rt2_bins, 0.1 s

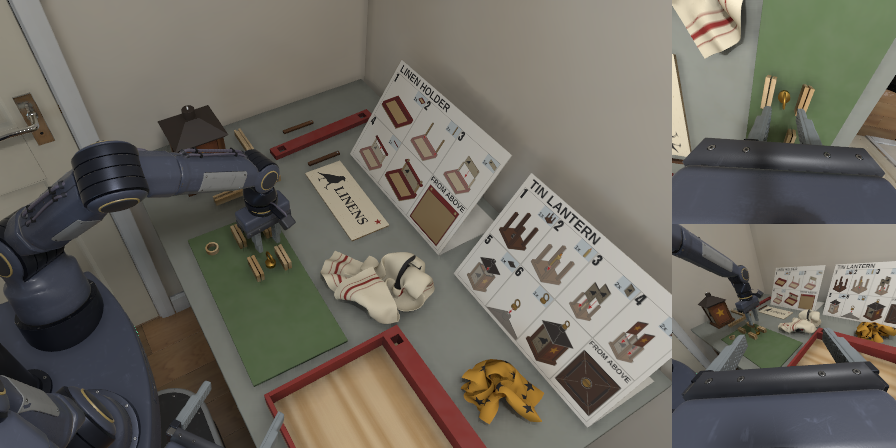R 302 -289 1080, 75 63 -18, 64 -77 -5, 110. L 506 118 896, 0 0 -100, -99 -15 0, 36. Base. Camera 278 -626 1860, 31 57 -76, 88 -48 0

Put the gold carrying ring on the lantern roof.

0 128 128 128 128 128 128 0 128 128 122 128 127 128 172 128 128 128
